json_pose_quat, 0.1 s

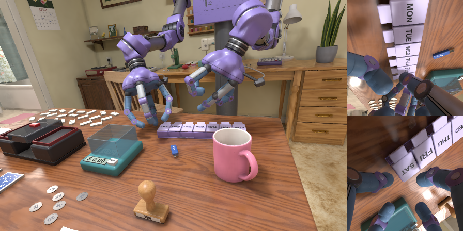R 806 -37 61, 34 42 -84, 77 40 50, 56, tips 0 -38 178, 37 0 178, 0 37 178, -39 0 178. L 733 108 96, 28 -46 -84, 56 79 -25, 15, tips 0 0 179, 35 0 132, 0 -34 132, -34 0 132. Camera 1243 315 299, -79 -49 -38, -49 87 -11
{"right": {"position": [0.806, -0.037, 0.061], "rotation": [0.046, 0.473, 0.835, 0.276], "gripper": 0.056, "thumb": [0.000, -0.038, 0.178], "index": [0.037, 0.000, 0.178], "middle": [0.000, 0.037, 0.178], "ring": [-0.039, 0.000, 0.178]}, "left": {"position": [0.733, 0.108, 0.096], "rotation": [0.208, 0.262, 0.923, -0.193], "gripper": 0.015, "thumb": [0.000, 0.000, 0.179], "index": [0.035, 0.000, 0.132], "middle": [0.000, -0.034, 0.132], "ring": [-0.034, 0.000, 0.132]}}

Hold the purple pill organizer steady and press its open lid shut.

{"right": {"position": [0.809, -0.034, 0.044], "rotation": [0.062, 0.469, 0.843, 0.255], "gripper": 0.048, "thumb": [0.000, -0.035, 0.178], "index": [0.034, 0.000, 0.177], "middle": [0.000, 0.034, 0.177], "ring": [-0.034, 0.000, 0.177]}}
